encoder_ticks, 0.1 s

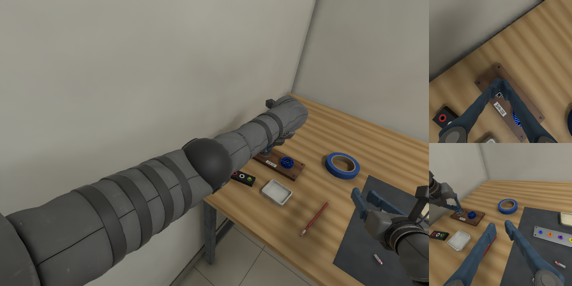R joints 85 57 -124 127 10 -71 -52, 563 -230 142, 87 13 -47, 14 -99 0, 22. L joints 64 -14 -34 22 27 -81 75, 767 44 50, 40 16 -90, 37 -93 0, 0. Camera 119 35 639, 69 23 -68, 33 -94 1
3010,2701,638,3492,2161,1242,1451,22,2773,1886,1665,2301,2357,1131,2902,0

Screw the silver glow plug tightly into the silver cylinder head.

3010,2701,638,3492,2161,1242,1451,22,2764,1905,1679,2329,2397,1129,2786,0
